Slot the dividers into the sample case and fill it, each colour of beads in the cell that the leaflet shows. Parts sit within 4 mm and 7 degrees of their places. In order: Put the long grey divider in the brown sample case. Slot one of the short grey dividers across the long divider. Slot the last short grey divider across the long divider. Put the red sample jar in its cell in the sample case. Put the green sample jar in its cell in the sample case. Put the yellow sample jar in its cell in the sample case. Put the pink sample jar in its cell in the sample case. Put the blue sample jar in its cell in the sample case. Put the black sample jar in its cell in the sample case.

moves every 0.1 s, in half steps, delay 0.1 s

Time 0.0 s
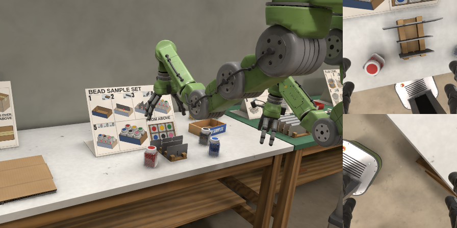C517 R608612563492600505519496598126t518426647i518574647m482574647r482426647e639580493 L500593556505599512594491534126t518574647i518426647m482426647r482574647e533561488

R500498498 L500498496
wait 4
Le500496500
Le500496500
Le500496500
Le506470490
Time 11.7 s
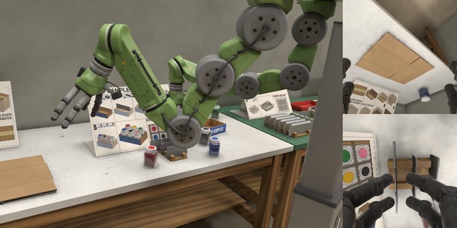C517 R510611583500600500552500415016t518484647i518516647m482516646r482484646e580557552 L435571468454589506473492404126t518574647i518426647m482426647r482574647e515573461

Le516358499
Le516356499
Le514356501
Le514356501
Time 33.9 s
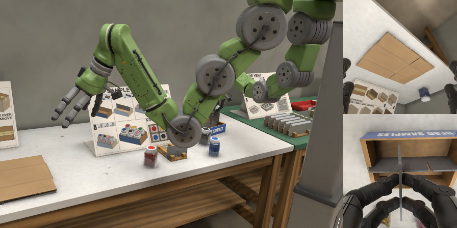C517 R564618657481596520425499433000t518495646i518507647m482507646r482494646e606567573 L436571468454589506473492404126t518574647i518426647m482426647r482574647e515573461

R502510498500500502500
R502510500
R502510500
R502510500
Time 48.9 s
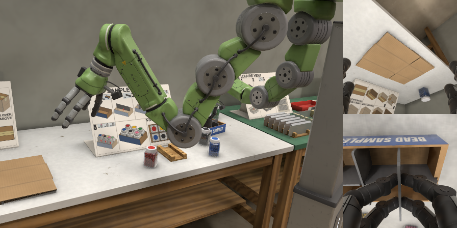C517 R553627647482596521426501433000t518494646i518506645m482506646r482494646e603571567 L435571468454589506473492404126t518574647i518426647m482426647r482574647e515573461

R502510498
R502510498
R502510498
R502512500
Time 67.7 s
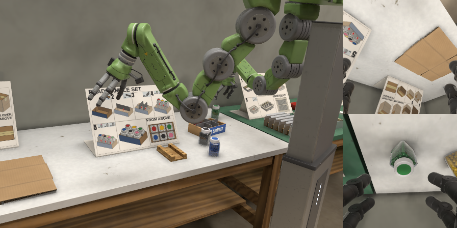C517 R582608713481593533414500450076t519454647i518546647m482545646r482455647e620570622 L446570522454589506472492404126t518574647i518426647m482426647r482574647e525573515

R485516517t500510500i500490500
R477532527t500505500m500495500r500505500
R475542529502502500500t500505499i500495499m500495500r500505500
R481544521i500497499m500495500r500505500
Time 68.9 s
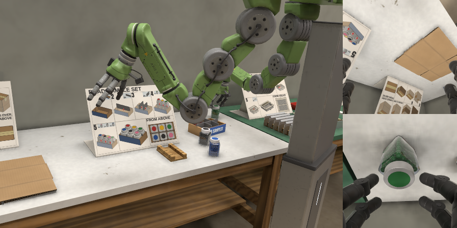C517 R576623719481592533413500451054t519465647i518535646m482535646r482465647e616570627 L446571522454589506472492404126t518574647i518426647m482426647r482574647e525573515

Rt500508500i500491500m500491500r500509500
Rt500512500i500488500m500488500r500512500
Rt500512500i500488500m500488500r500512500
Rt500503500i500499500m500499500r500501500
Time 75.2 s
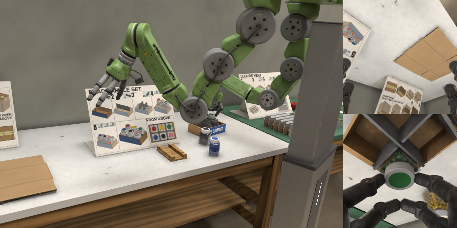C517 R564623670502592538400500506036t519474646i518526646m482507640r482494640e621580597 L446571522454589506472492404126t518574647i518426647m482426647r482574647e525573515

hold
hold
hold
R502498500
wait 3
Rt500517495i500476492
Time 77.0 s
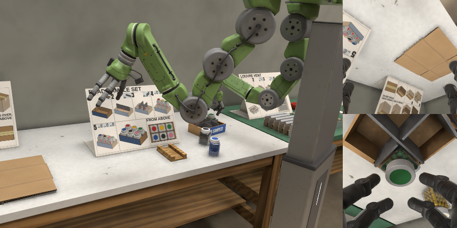C517 R564620670502592538400499506056t519464647i518536647m482523645r482477644e620580597 L445571522454589506472492404126t518574647i518426647m482426647r482574647e525573515

R480446537500486500500t500496500i500503500m500512501
R463462565500476500500
R448476586500468500500i500499500m500503500r500497500
R442486592500464500500
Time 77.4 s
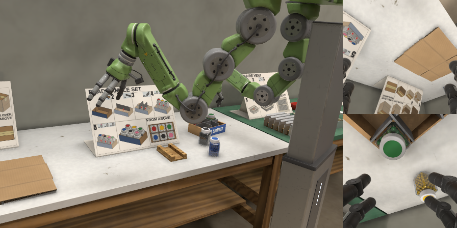C517 R560610677498592538400500496076t519454647i518546647m482544647r482456646e615576603 L446571521454589506472492404126t518574647i518426647m482426647r482574647e525573515

R444490588500466500500
R453492576500470500500
R466494555502476502500
R479494535502484502500
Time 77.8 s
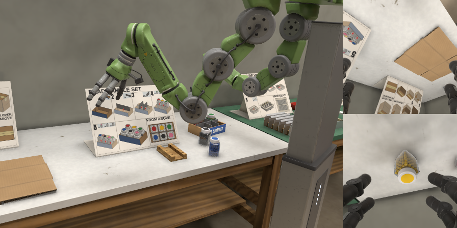C517 R548608695491593536404501473075t519454647i518546647m482545647r482455646e604570617 L445571522454589506472492404126t518574647i518426647m482426647r482574647e525573515

R491498516502492502500
hold
R502500498
hold
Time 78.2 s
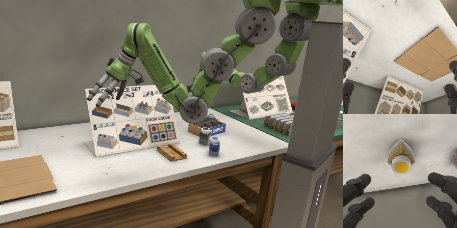C517 R545607700487592536406500466075t519454647i518546647m482545647r482455646e602568621 L446571522454589506472492404126t518574647i518426647m482426647r482574647e525573514

hold
R502500500
R502500500
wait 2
R500506504t500506500i500494500m500495500r500506500
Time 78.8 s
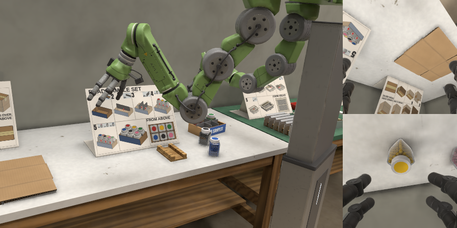C517 R545607700487592536406500466075t519454647i518546647m482545647r482455646e602568621 L445571522454589506472492404126t518574647i518426647m482426647r482574647e525573515

R496516512t500510500i500490500m500490500
R491528522t500505500i500495500m500495500
R489536528500502500500t500505500i500495500m500495500r500505500
R491540526t500502500r500503500
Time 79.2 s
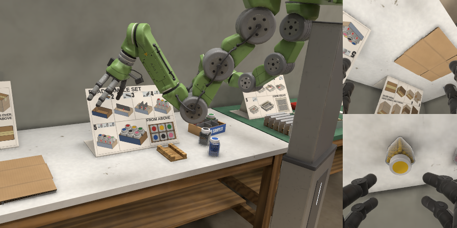C517 R543612703487592536406500466061t519462647i518539647m482539647r482460646e601567622 L446571522454589506472492404126t518574647i518426647m482426647r482574647e525573515

R493538520t500508499i500489499m500489499r500510499
R498536512t500501500i500498500m500498500r500502500
R500534504
R502530500
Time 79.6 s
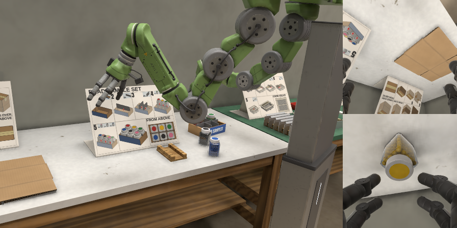C517 R541620707488593536406500467050t519466646i518533646m482533646r482466646e599566625 L445571522454589506472492404126t518574647i518426647m482426647r482574647e525573515

R502524498
R502514498
hold
R502500500
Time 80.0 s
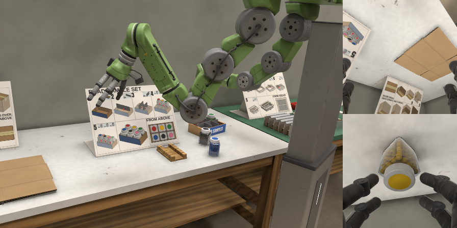C517 R541624707487592536406500467054t519465647i518535647m482535647r482464646e599567625 L446571522454589506472492404126t518574647i518426647m482426647r482574647e525573515

hold
Rt500503500i500497500m500497500r500502500
Rt500508500i500492500m500492500r500508500
Rt500512500i500488500m500488500r500512500
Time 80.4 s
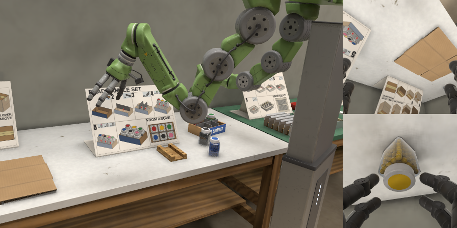C517 R541625707487592536406500467052t519466647i518534647m482534647r482465646e600567625 L445571522454589506472492404126t518574647i518426647m482426647r482574647e525573515

Rt500512500i500488500m500488500r500511500
Rt500507500i500493500m500489500r500511500
Rt500505498i500491497m500494498r500505498
R502496500t500511496i500481494m500488495r500511496
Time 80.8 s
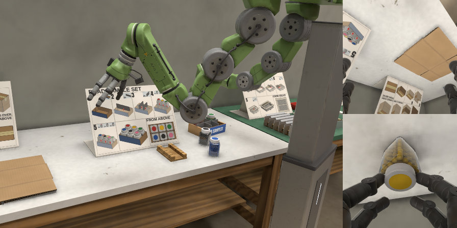C517 R541624707487592536406500467038t519474648i518528648m482520647r482479646e600567625 L446571522454589506472492404126t518574647i518426647m482426647r482574647e525573515

R502486500t500516493i500474490m500484492r500516493
R502470498i500476491m500487494r500513495
R504452488500502500500t500519493i500473490m500490496r500511496
R507438478500506500500t500519494i500473491m500495499r500505499
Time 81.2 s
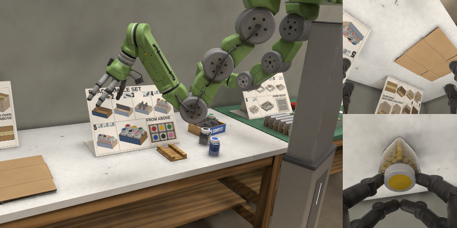C517 R541621707487592536406500467036t519474646i518526647m482506640r482492640e600566625 L445571522454589506472492404126t518574647i518426647m482426647r482574647e525573515

R509428466500508500500
R512426454500510500500
R516422441498512500500
R517422429498514500500
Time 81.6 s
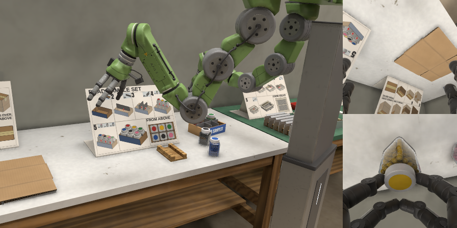C517 R543606699489592537404500473036t519475646i518527647m482505641r482493641e601567621 L446571522454589506472492404126t518574647i518426647m482426647r482574647e525573515

R519428419498516500500
R522440409498518498500
R524460401498518498500
R524478397498516498500
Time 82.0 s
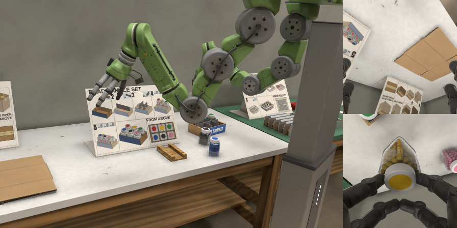C517 R547593682493592538401499484036t519475646i518527647m482505641r482493641e603568613 L445571522454589506472492404126t518574647i518426647m482426647r482574647e525573515

R526496393498516498500
R526506393498516500500
R526518393498516500500
R524522397498516498500
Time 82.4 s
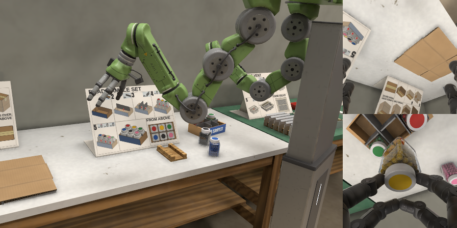C517 R552592660497592539400499494036t519475646i518527647m482505641r482493641e610571602 L445571522454589506472492404126t518574647i518426647m482426647r482574647e525573515

R524526407498516498500
R521524421498514498500
R516520441498510500500
R510514460498506500500
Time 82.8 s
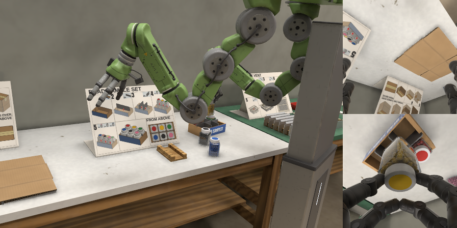C517 R556597642502592539400500504036t519475646i518527647m482505641r482493641e618574593 L445571522454589506472492404126t518574647i518426647m482426647r482574647e525573515

R507508480
hold
hold
hold
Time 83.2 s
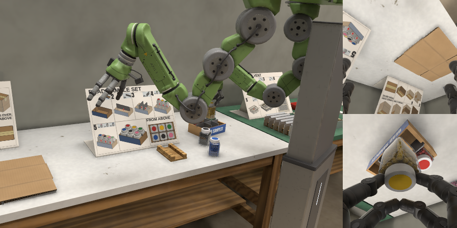C517 R557598638502592538400500506036t519475646i518527647m482505641r482493641e621574591 L445571522454589506472492404126t518574647i518426647m482426647r482574647e525573515

R501500512
R499500528
R496498548500498500500
R495500564500496500500
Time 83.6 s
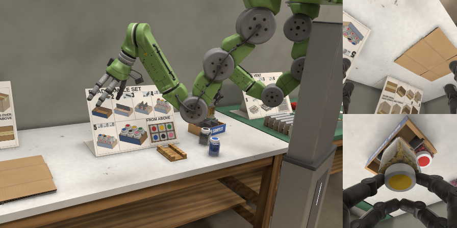C517 R556598642502593538400500506036t519475646i518527647m482505641r482493641e620575592 L446571522454589506472492404126t518574647i518426647m482426647r482574647e525573515

R493500574500496502500
R493502574
R495508560502498502500
R498516542
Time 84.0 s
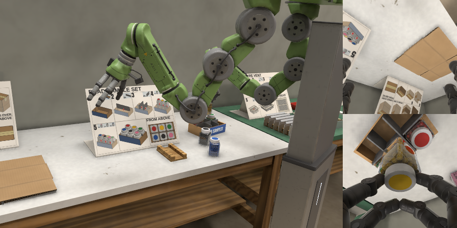C517 R554599657501593537400500504036t519475646i518527647m482505641r482493641e614575597 L445571522454589506472492404126t518574647i518426647m482426647r482574647e525573515

R501526522502498502500
R504532508
R504536500
R502538500500500500500
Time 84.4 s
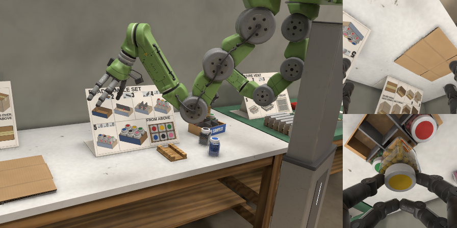C517 R554605661500593538400499503036t519475646i518527647m482505641r482493641e614576599 L446571522454589506472492404126t518574647i518426647m482426647r482574647e525573515

R502538500
R502538500
R502538498
R502538498
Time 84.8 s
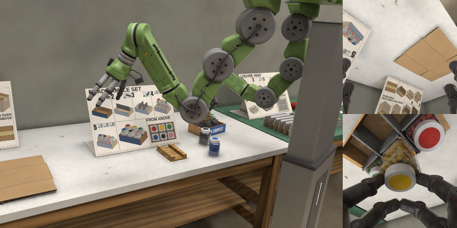C517 R554613661501593538400499503036t519475646i518527647m482505641r482493641e615578598 L445571522454589506472492404126t518574647i518426647m482426647r482574647e525573515

R504536500
R504536500
R504532500
R504528498
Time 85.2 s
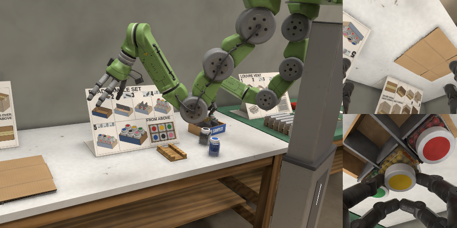C517 R554621661501593538400499503036t519475646i518527647m482505641r482493641e617580597 L445571522454589506472492404126t518574647i518426647m482426647r482574647e525573515

R502516498
hold
hold
hold
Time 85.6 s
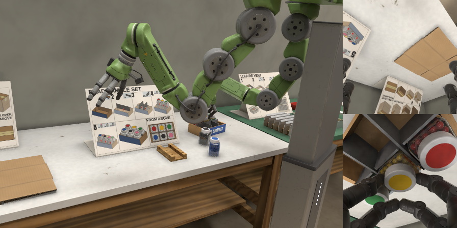C517 R554624661500592538400499503036t519475646i518527647m482505641r482493641e618580596 L446571522454589506472492404126t518574647i518426647m482426647r482574647e525573515

R502500500
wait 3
R504502500t500515496i500476492m500497499
R504504500t500506498i500490497m500499499r500501499
Rt500499500i500500501m500501500r500499500
Rt500499500i500501500
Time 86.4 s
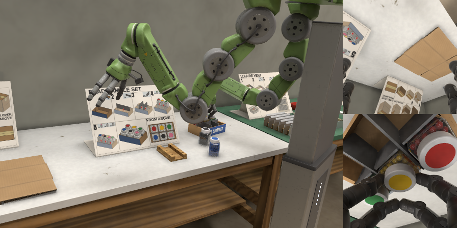C517 R554624661500593538400499503037t519474646i518527647m482506641r482492641e618580596 L445571522454589506472492404126t518574647i518426647m482426647r482574647e525573515

Rt500499500i500502500m500502500r500498500
R504500500t500498500i500502500m500502500r500498500
R504490500t500496500i500504500m500506501r500494501
R502474502t500490500i500510500m500521504r500480504
R502456508t500486500i500514500m500528505r500474505
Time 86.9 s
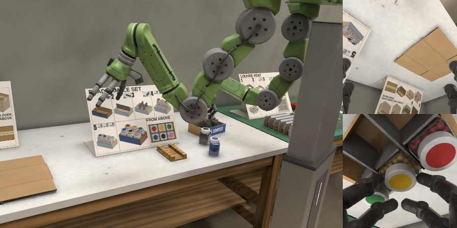C517 R554623661500593538400499503045t519470646i518531647m482511641r482488642e618580596 L445571522454589506472492404126t518574647i518426647m482426647r482574647e525573515

R499448518500504500500t500484500i500516500m500530504r500472504
R494452538500510500500t500490500i500509500m500520502r500481502
R490464558502514500500t500497500i500503499r500489500
R487474580502518498500m500505500
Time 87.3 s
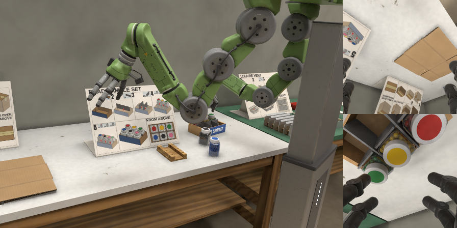C517 R553613666502592538400499507076t519454647i518546647m482542647r482458647e614578599 L446571521454589506472492404126t518574647i518426647m482426647r482574647e525573515

R486478592502522498500
R484480599502524500500r500499500
R484482599502524500500r500499500
R486486592502522500500
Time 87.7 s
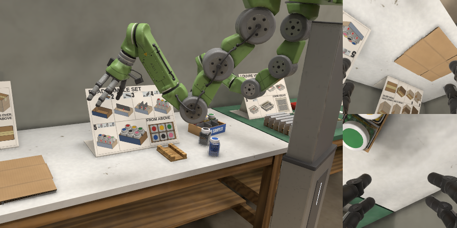C517 R549609685509592538403500523075t519455647i518545646m482545647r482455647e603572611 L445571522454589506472492404126t518574647i518426647m482426647r482574647e525573515

R489488576502518500500
R492492556502514502500
R495494536502508502500
R499496518
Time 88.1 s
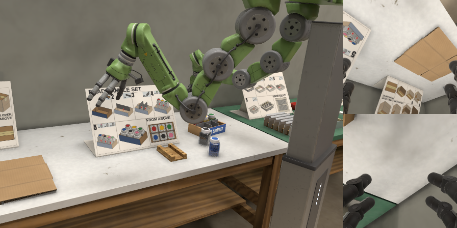C517 R547608700514592537406500535075t519455647i518545646m482545647r482455647e594564623 L445571522454589506472492404126t518574647i518426647m482426647r482574647e525573515

hold
hold
R502500498500500500500
hold
